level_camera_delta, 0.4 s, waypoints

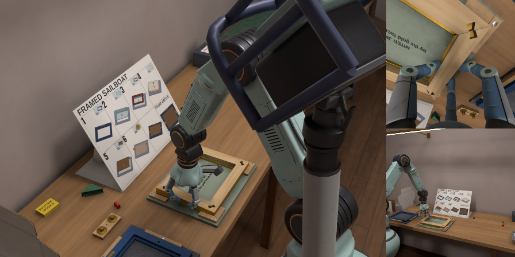R -22 980 991, -3 100 5, -48 3 -88, 38, tips 0 -30 147, 21 14 145, -20 14 145. Base. Camera 1021, 0 59 81, 100 0 0

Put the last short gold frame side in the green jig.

R498507500498500495485t500506498i499496499m503496499 B500500500
